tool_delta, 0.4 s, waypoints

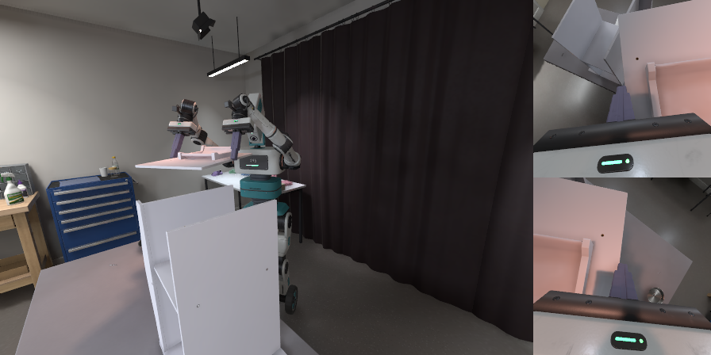R -430 112 1015, -22 87 -44, -93 -5 36, 0. L -137 112 907, -12 87 -48, -95 5 32, 0. Base. Camera 703, -1 22 98, 100 3 0

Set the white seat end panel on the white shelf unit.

R499476493508501498500 L499522492493502502500 B492500507
